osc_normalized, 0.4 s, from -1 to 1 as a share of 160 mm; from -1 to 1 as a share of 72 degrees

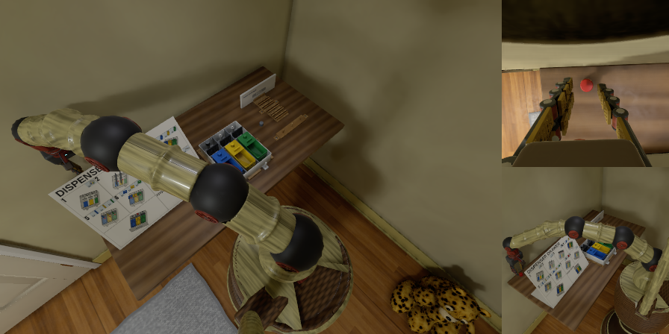R 800 354 71, 20 0 -98, 1 -100 1, 40. Base. Camera 30 153 860, 36 -33 -87, -66 -75 1

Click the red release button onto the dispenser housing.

[0.004, -0.007, -0.054, 0.000, 0.000, 0.000, 0.39, 0.000, 0.000, 0.000]
